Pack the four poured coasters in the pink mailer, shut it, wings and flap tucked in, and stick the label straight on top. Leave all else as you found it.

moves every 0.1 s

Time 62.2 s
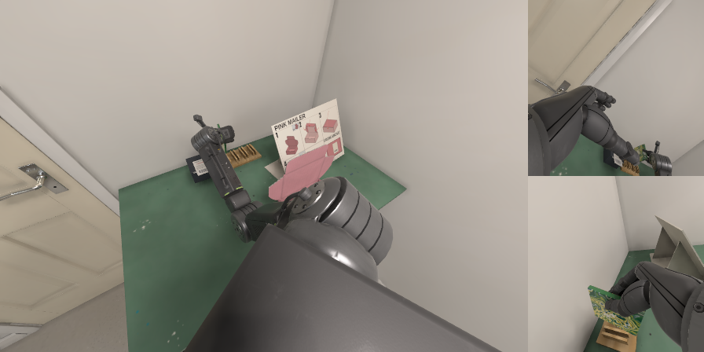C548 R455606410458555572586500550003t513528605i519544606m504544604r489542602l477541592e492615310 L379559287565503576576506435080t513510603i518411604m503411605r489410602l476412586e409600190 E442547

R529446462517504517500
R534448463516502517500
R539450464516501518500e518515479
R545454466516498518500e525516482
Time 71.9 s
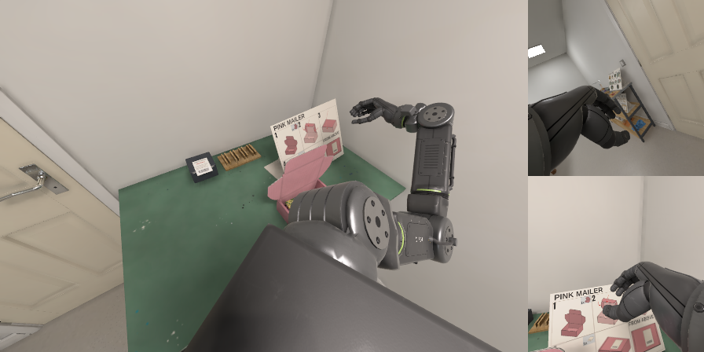C548 R575575388426561528503462592025t513520605i518557605m504558605r490558602l477560592e586594293 L361603189453586519588546506031t513482604i518439605m503438605r490438602l477436592e451596127 E442547

R492500501 B499498496
R489499501500498500500 B499497494
R487500502500498500500 B498496492
R484500502500497500500 B498496490
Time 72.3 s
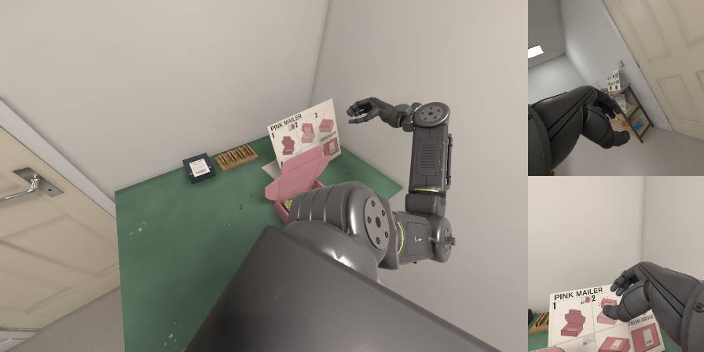C548 R572575388425561526502462592025t513520605i518557605m504558605r490558602l477560592e586595294 L361603189453586519588546506031t513482604i518439605m503438605r490438602l477436592e452596127 E442547

R480500502500497500500 B498495489
R477499502500497500500 B498494487
R473499502500497500500 B498493485
R471500502500496500500 B497493484
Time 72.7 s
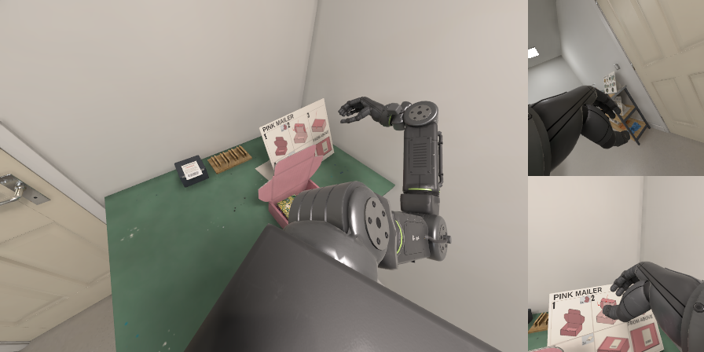C548 R564575389425561524498462592025t513520605i518557605m504558605r490558602l477560592e585596295 L361603189453586519588546506031t513482604i518439605m503438605r490438602l477436592e452596127 E442547

R469500502500496500500 B497493483
R466500501500495500500 B497492482
R464499500500495500500 B497491480
R461500500500495500500 B496491479
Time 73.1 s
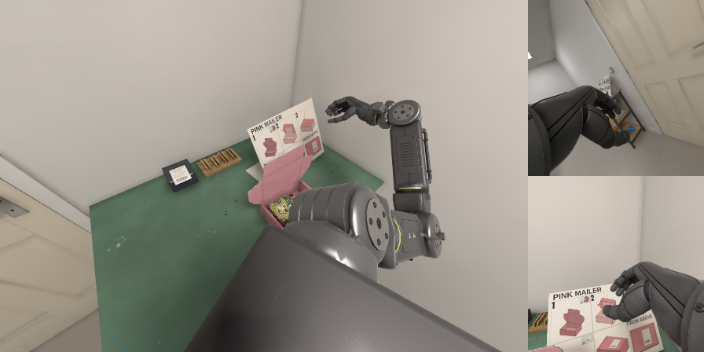C548 R553575389424561520494462592025t513520605i518557605m504558605r490558602l477560592e584597296 L361603189453586519588546506031t513482604i518439605m503438605r490438602l477436592e452596128 E442547

R460500500500495500500 B496491478
R458499499501494500500 B496490477
R457499497500494500500e498500507 B496489476
R455500497500494500500e498499508 B495489475
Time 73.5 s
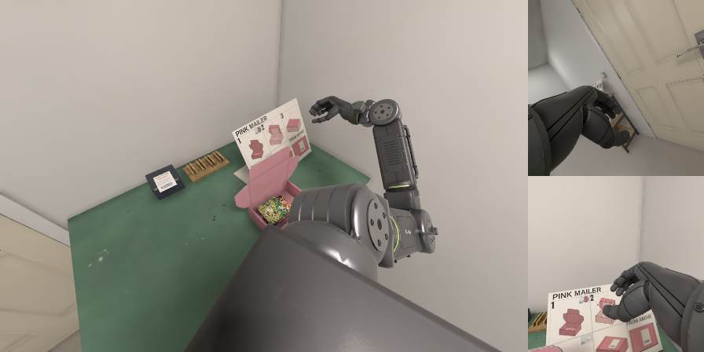C548 R540575389423562516488462592025t513520605i518557605m504558605r490558602l477560592e583598299 L361603189453587519588546506031t513482604i518439605m503438605r490438602l477436592e452596127 E442547

R454500497500494500500e498499509 B495489475
R454499496500494500500e497499511 B495489475
R453499494500493501500e496499512 B496489475
R453500493500493501500 B496489474
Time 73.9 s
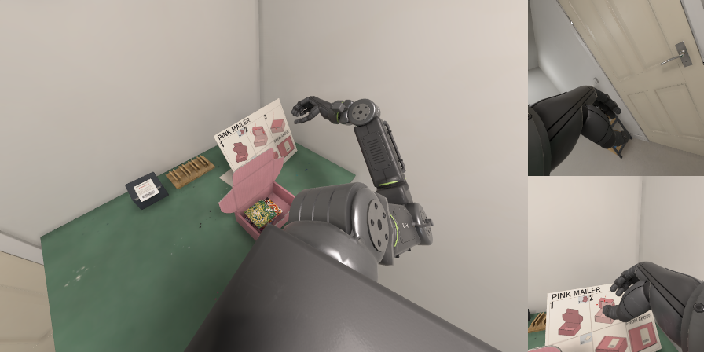C548 R524575387422562510481462591025t513520605i518557605m504558605r490558602l477560592e582597302 L361603189453586519588546506031t513482604i518439605m503438605r490438602l477436592e451596127 E442547

R452500493500493501500 B496489474
R453500492500494500500 B495488474
R454499491500494500500 B495488474
R456499490500494500500 B495489475
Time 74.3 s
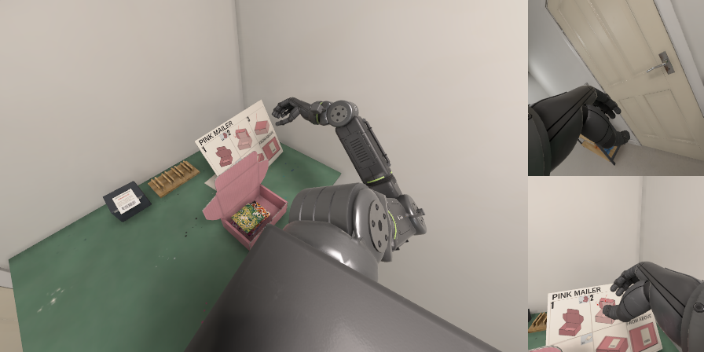C548 R508575384421561504475462589025t513520605i518557605m504558605r490558602l477560592e580596306 L362603189453587519588546506031t513482604i518439605m503438605r490438602l477436592e452596127 E442547

R457499489500494500500 B496490475
R457499488500494500500 B496490476
R457499488500494500500 B496489477
R459500489500494500500 B496490478
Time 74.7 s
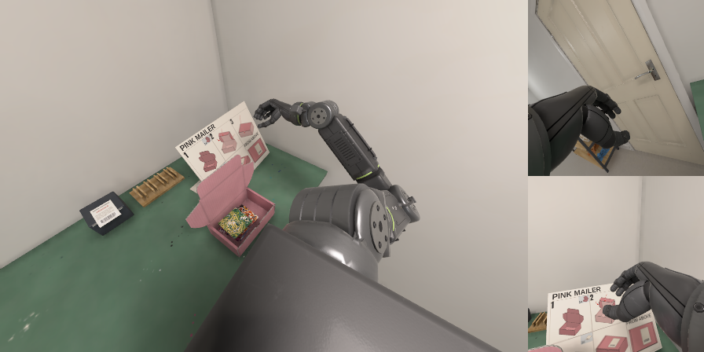C548 R494575381421562498469462587025t513520605i518557605m504558605r490558602l477560592e578595312 L362603189453587519588546506031t513482604i518439605m503438605r490438602l477436592e452596127 E442547

R462500489500494500500e495492518 B496490478
R465500488500495500500e495491517 B496491479
R467499488501495500500 B497491481
R469499488501496501500 B497493482
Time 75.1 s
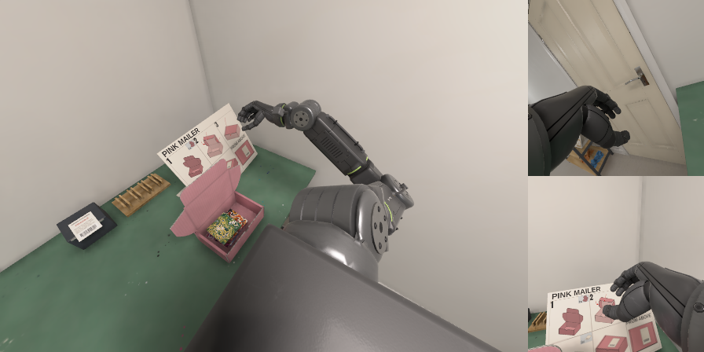C548 R481575377421562494463462585025t513520605i518557605m504558605r490558602l477560592e576592318 L361603189453586519588546506031t513482604i518439605m503438605r490438602l477436592e452596127 E442547

R470499489500496501500 B497493484
R473499489500496500500 B497493485
R477499490500496500500 B498494487
R480499491 B498495488
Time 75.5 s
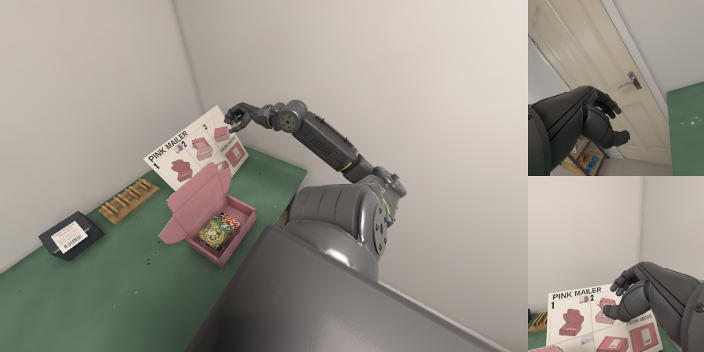C548 R472575373422561490459462583025t513520605i518557605m504558605r490558602l477560592e573590323 L361603189453587519588546506031t513482604i518439605m503438605r490438602l477436592e452596127 E442547

R482499492500498500500 B498496489
R484499492500498500500 B498496491
R488499494500498500500 B499497493
R492499495 B499497495
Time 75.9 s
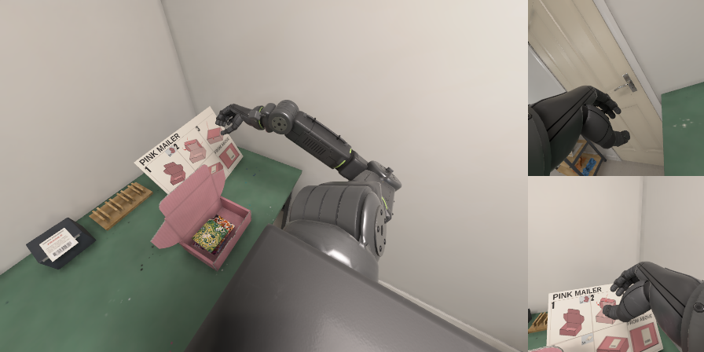C548 R466575371422561488457462582025t513520605i518557605m504558605r490558602l477560592e571589327 L361603189453587519588546506031t513482604i518439605m503438605r490438602l477436592e452596127 E442547

R495499497
R497500498 B500499499
hold
hold
